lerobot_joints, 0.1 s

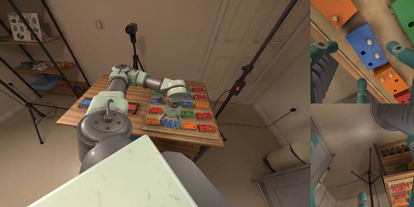R joints 106 56 -69 134 -111 137 122, 312 -248 295, 0 0 -100, 0 100 0, 142, tips 0 -82 147, 71 41 147, -71 41 147. L joints 67 68 -77 132 -137 110 68, 351 310 61, 0 0 -100, 76 65 0, 86, tips 0 51 147, 44 -25 146, -44 -26 147. Torso joints 339. Base. Head 55 45. Camera 71 67 576, 40 58 -71, 82 -57 0
{"right_j1.pos": 105.9, "right_j2.pos": 56.3, "right_j3.pos": -69.2, "right_j4.pos": 133.6, "right_j5.pos": -110.6, "right_j6.pos": 136.7, "right_j7.pos": 122.2, "right_grip.pos": 100, "right_thumb_x.pos": 0.0, "right_thumb_y.pos": -81.8, "right_thumb_z.pos": 146.7, "right_index_x.pos": 70.7, "right_index_y.pos": 40.8, "right_index_z.pos": 146.7, "right_middle_x.pos": -70.7, "right_middle_y.pos": 40.8, "right_middle_z.pos": 146.7, "left_j1.pos": 67.4, "left_j2.pos": 67.6, "left_j3.pos": -76.6, "left_j4.pos": 131.7, "left_j5.pos": -136.7, "left_j6.pos": 109.6, "left_j7.pos": 68.2, "left_grip.pos": 60, "left_thumb_x.pos": 0.0, "left_thumb_y.pos": 51.3, "left_thumb_z.pos": 146.7, "left_index_x.pos": 44.2, "left_index_y.pos": -25.2, "left_index_z.pos": 146.3, "left_middle_x.pos": -43.7, "left_middle_y.pos": -25.5, "left_middle_z.pos": 146.5, "t1.pos": 338.9, "forward.pos": 0.0, "left.pos": 0.0, "turn_left.pos": 0.0, "pan.pos": 55.0, "tilt.pos": 45.0}

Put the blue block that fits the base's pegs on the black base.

{"right_j1.pos": 105.9, "right_j2.pos": 56.3, "right_j3.pos": -69.3, "right_j4.pos": 133.6, "right_j5.pos": -110.6, "right_j6.pos": 136.7, "right_j7.pos": 122.2, "right_grip.pos": 100, "right_thumb_x.pos": 0.0, "right_thumb_y.pos": -81.8, "right_thumb_z.pos": 146.7, "right_index_x.pos": 70.7, "right_index_y.pos": 40.8, "right_index_z.pos": 146.8, "right_middle_x.pos": -70.7, "right_middle_y.pos": 40.8, "right_middle_z.pos": 146.8, "left_j1.pos": 66.8, "left_j2.pos": 67.5, "left_j3.pos": -76.8, "left_j4.pos": 131.4, "left_j5.pos": -137.1, "left_j6.pos": 108.9, "left_j7.pos": 68.3, "left_grip.pos": 59, "left_thumb_x.pos": 0.0, "left_thumb_y.pos": 49.4, "left_thumb_z.pos": 146.7, "left_index_x.pos": 42.8, "left_index_y.pos": -24.3, "left_index_z.pos": 146.3, "left_middle_x.pos": -42.4, "left_middle_y.pos": -24.7, "left_middle_z.pos": 146.5, "t1.pos": 338.9, "forward.pos": 0.0, "left.pos": 0.0, "turn_left.pos": 0.0, "pan.pos": 55.0, "tilt.pos": 45.0}
